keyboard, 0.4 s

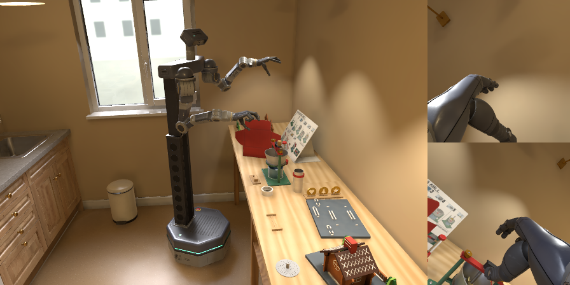R 224 609 1836, 71 70 -10, 70 -71 8, 70, tips 15 4 124, 24 89 125, 6 89 125, -10 41 66, -21 39 60. L 439 344 2337, 76 64 -4, -64 76 4, 96, tips 15 12 123, 21 -106 124, 4 -106 125, -13 -107 122, -28 -104 102. Base. Camera 942, -1 37 93, 100 4 0

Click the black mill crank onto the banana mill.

esc
